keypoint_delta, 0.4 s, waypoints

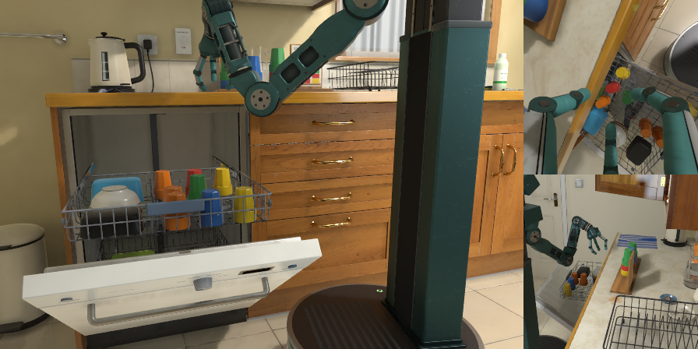R -143 -47 1250, -5 91 41, 21 41 -89, 69, tips 0 -43 152, 37 21 152, -37 22 152. Base. Camera 890, 0 19 98, 100 1 0

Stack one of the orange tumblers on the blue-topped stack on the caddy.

R457589416466524457512499476t500500500i500500500m500500500 B500500500
